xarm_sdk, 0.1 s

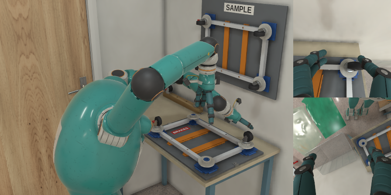R 366 -243 1191, 0 0 -100, 0 100 0, 126, tips 0 -75 146, 12 74 147, -12 74 147. L 658 94 951, 68 35 -65, 44 -90 -2, 78, tips 0 49 145, 12 -47 147, -12 -47 146. Base. Camera 54 -1304 1691, 9 92 -38, 99 -11 -3
right.set_servo_cartesian([366.2, -243.2, 1191.1, 179.9, 0.1, -180.0])
right.set_gripper_position(850)
right.move_thumb(0.0, -74.9, 145.6)
right.move_index(11.5, 73.6, 146.7)
right.move_middle(-11.5, 73.6, 146.7)
left.set_servo_cartesian([657.7, 94.0, 950.7, -177.8, -49.6, 24.6])
left.set_gripper_position(526)
left.move_thumb(0.0, 48.5, 145.5)
left.move_index(11.5, -46.6, 147.0)
left.move_middle(-11.5, -46.7, 146.5)
base.move(0.0, 0.0, 0.0)

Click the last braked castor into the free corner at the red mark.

right.set_servo_cartesian([366.2, -242.6, 1191.4, 179.9, 0.1, -180.0])
left.set_servo_cartesian([641.8, 144.8, 951.7, -177.8, -49.5, 24.7])
left.set_gripper_position(529)
left.move_thumb(0.0, 48.4, 145.5)
left.move_index(11.5, -47.0, 147.0)
left.move_middle(-11.5, -46.8, 146.4)
